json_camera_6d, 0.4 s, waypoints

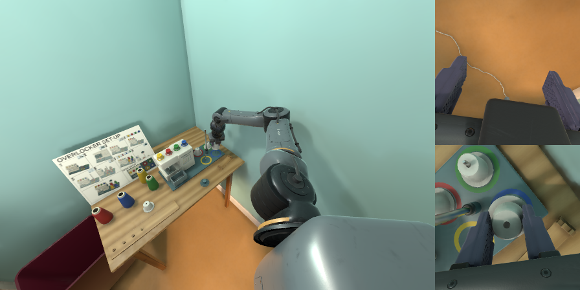R -13 -9 1001, -8 45 89, 97 -16 16, 36. L -302 610 511, 0 72 69, 7 -69 72, 94. Base. Head -86 44. Camera 804, 0 -72 -69
{"right": {"position": [-0.013, -0.009, 1.001], "rotation": [-0.214, -0.880, 0.424, 0.974, -0.158, 0.164], "gripper": 0.036}, "left": {"position": [-0.302, 0.610, 0.511], "rotation": [-0.998, -0.048, 0.050, 0.069, -0.691, 0.720], "gripper": 0.094}, "base": [0.000, 0.000, 0.000], "head": [-1.501, 0.765]}

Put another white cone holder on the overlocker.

{"right": {"position": [-0.013, -0.005, 1.005], "rotation": [-0.214, -0.880, 0.423, 0.974, -0.158, 0.164], "gripper": 0.000}, "left": {"position": [-0.302, 0.611, 0.511], "rotation": [-0.998, -0.048, 0.050, 0.069, -0.691, 0.720], "gripper": 0.094}, "base": [0.000, 0.000, 0.000], "head": [-1.501, 0.765]}
